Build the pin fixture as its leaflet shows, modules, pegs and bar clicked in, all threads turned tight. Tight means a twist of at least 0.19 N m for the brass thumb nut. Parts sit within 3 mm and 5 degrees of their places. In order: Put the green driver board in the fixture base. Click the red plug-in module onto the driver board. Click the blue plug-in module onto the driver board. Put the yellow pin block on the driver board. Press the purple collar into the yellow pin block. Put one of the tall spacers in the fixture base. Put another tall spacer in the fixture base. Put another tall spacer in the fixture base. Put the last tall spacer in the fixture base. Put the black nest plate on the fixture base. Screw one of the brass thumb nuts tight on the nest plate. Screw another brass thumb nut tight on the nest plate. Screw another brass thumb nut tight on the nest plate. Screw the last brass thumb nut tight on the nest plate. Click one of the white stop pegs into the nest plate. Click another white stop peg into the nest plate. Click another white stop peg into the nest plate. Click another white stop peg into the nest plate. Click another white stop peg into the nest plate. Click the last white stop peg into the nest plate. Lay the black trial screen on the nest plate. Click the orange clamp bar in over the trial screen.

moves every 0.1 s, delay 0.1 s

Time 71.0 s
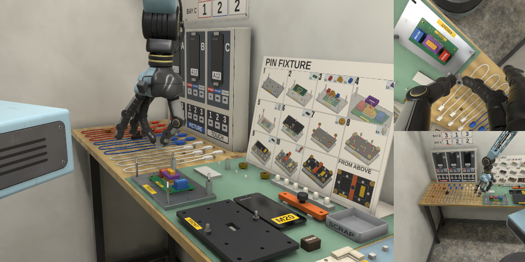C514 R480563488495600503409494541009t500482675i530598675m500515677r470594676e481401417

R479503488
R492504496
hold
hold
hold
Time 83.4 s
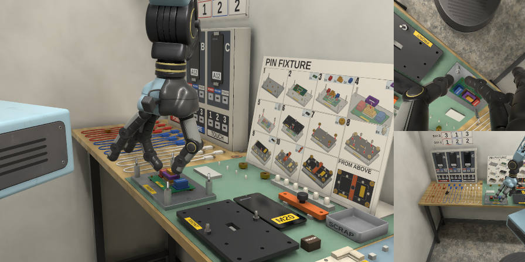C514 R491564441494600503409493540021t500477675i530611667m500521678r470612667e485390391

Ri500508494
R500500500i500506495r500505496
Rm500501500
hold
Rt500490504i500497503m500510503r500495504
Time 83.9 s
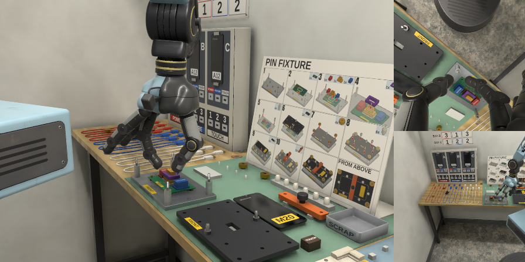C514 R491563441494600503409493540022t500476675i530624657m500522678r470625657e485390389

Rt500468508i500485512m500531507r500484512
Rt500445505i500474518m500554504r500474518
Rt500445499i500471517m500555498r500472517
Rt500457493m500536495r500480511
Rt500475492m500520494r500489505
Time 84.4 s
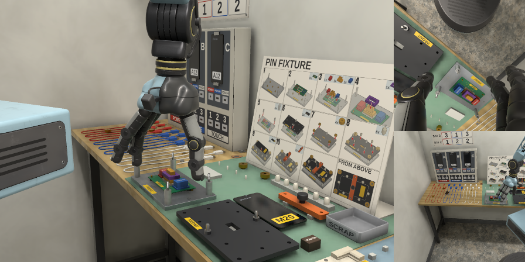C514 R491563441494600503409493540131t500424682i530597675m500578682r470598675e485390389

Rt500488495
hold
R501500499500499500500t500500499i500497500m500500499r500498500
R506500494500496500500t500504499i500494500m500495500r500494500
R512500487500492500500t500508500i500491500m500492500r500491500
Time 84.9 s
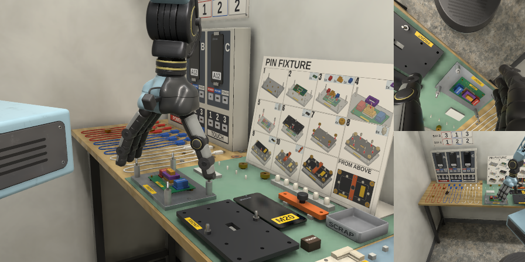C514 R491563441494600503409493540153t500408676i530590678m500590678r470590678e485390389

R519500478500488499500t500510500i500490500m500490500r500490500
R524500473500484499500t500509500i500495500m500496500r500496500
R526500471499483499500t500502500i500495500m500496500r500496500
R527500470499483499500t500500499m500497500r500497500
R527500470500482499500t500500499
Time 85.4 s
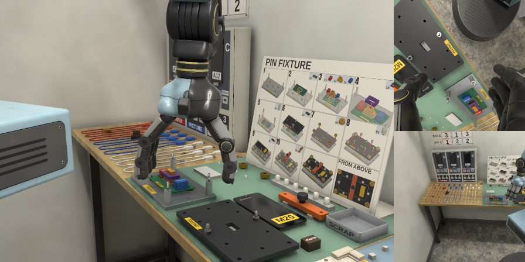C514 R503563427495600501401495514137t500419677i530578678m500579678r470579679e491390379

R527500470500482499500t500503500
R527501470500483499500t500502501i500498500m500499500
R527502471500483498500t500501500i500501500e507502478
R526504471500482498500t500502500i500499500e508504480
R525507472499482499500t500501500i500501500
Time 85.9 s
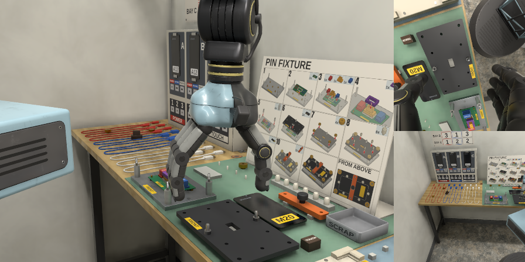C514 R517564411496600500402496480132t500421676i530576678m500576678r470576679e497392364

R524514474500483499500m500501500
R520521478500484499500
R511522487500488499500
R504518495500493499500
R500509500
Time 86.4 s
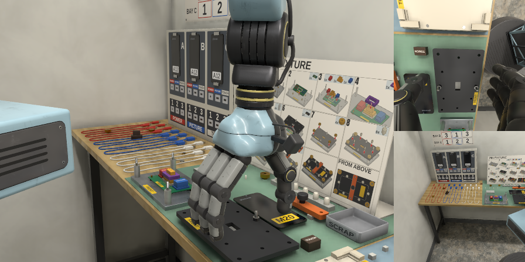C514 R527573400497600500412497453132t500421676i530576678m500577678r470576679e506398356

hold
hold
R500500500
R500501500
R501508500
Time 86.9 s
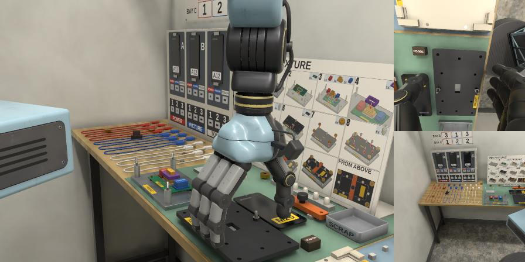C514 R527574400498600499412498452132t500421676i530576678m500577678r470576679e508400358

R501514500
R501517500
R500515500
R499510500
R499505500
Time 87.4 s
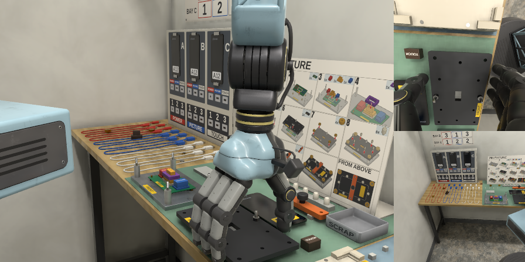C514 R528582400498600499412498452132t500421676i530576678m500577678r470576679e512404362

R500502500
R500501500
hold
hold
Rt500501500i500499500m500499500
Rt500505500i500495500m500496500r500496500
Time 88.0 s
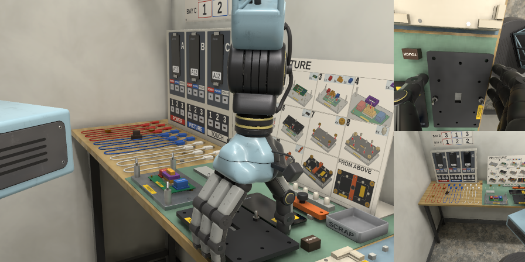C514 R527583400498600499412498452132t500421676i530576678m500577678r470576679e513405364

Rt500508500i500492500m500492500r500493500
Rt500509500i500495500m500490500r500491500
Rt500502500i500495500m500496500r500497500
Rt500503501
Rt500520502i500489501m500491501r500491501
Rt500537501i500482502m500483502r500483502
R500499500t500541499i500479501m500480501r500480501
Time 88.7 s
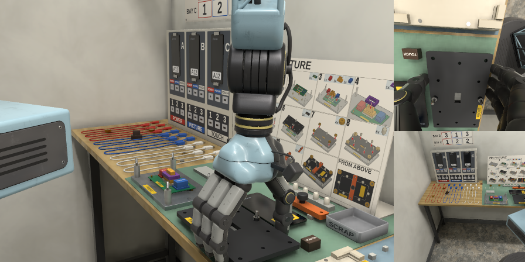C514 R527583400498600499412498452121t500426676i530570678m500570678r470570678e513405364

R500495500t500543498i500476501m500477501r500477501
R499488501
R496474507
R491464515t500541498r500478501
R484467527t500539499i500477501m500478501r500479501
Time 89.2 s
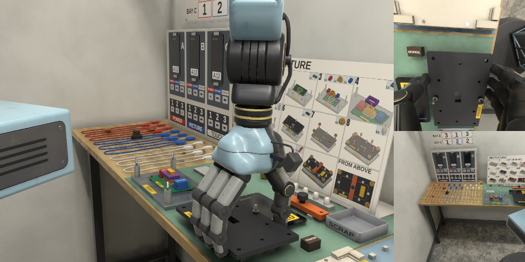C514 R527577401498600499412498452119t500428677i530569678m500570678r470570679e509401361

R480478537t500537499i500478501m500480501r500480501
R478489543t500535499i500479501r500481501
R477496543t500534499i500480501m500481501r500482501
R475498543t500533500
R475499544i500481501m500482501
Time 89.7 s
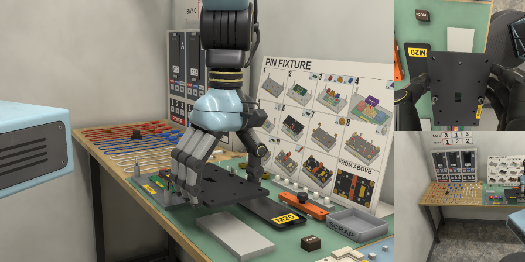C514 R516567421498600499412498452119t500428677i530569678m500570678r470570679e501396369

R476499543t500532500r500483501
R476500543m500483501
R476500543t500531500i500482501
R475499543
R476498544
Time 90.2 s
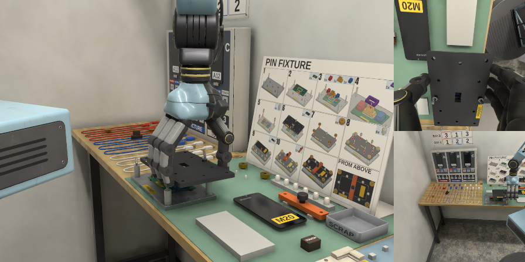C514 R503567444498600498412498452119t500428676i530569678m500570678r470570679e499398387

R477499541
R485502527
R493503513
R498502503
hold
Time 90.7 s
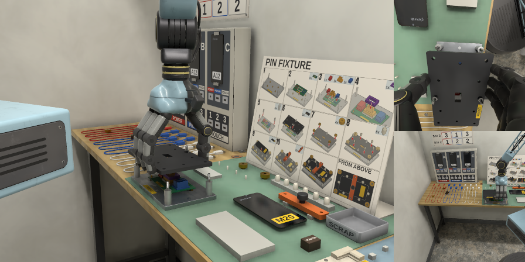C514 R494568461498600498412498452119t500428676i530569678m500570678r470570679e497401399

hold
R500499499
R501499498
R503499495502500501500
R505499491
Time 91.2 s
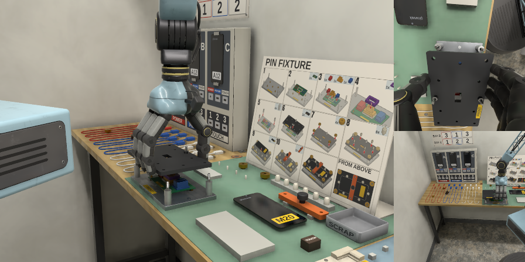C514 R494568461498600499412498452119t500428676i530569678m500570678r470570679e498401399

R506500489502500501500
R504501492
R502503496
R501504499
hold
